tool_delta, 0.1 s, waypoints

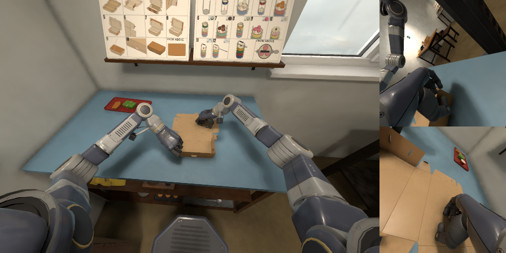R 86 578 517, -2 100 1, -93 -2 37, 9, tips 17 29 106, 18 64 108, 6 43 75, -10 41 66, -21 39 59. L -65 535 313, 33 94 2, -63 21 75, 10, tips 18 -29 106, 18 -65 108, 6 -43 75, -10 -40 66, -21 -39 60. Base. Head 4 48. Camera 574, 0 74 67, 100 0 0

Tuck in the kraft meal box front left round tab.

R500499506500500500501t499500501i499502502m500500500l500500499 L501500500499500498501t500500500i500500500m500500500r500499499l499499499 B501500500 E498500
